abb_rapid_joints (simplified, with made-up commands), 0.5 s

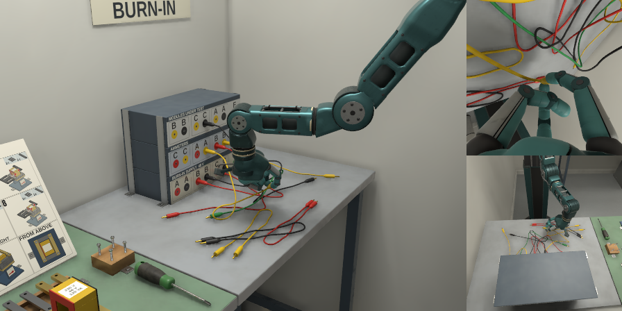R joints -21 27 62 -4 -91 119, 481 52 927, -9 -69 -72, -9 -71 70, 19, tips 0 30 106, 10 6 151, -11 6 151. Torso joints 836. Base. Camera -129 1079 1441, 55 -77 -34, -82 -58 -1
MoveAbsJ [-21.2,26.8,62.2,-3.8,-91.0,118.7], v10, fine, tool0;
g_MoveTo 19.1;
Set_thumb [0.0,29.5,106.1];
Set_index [10.2,5.9,150.6];
Set_middle [-10.5,6.1,150.6];
Set_torso [835.6];
Set_base [0.0,0.0,0.0];

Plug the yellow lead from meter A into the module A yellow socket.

MoveAbsJ [-30.7,23.2,69.7,-21.9,-100.7,102.8], v150, fine, tool0;
g_MoveTo 16.0;
Set_index [-6.8,-4.1,138.5];
Set_middle [9.9,-5.6,136.0];
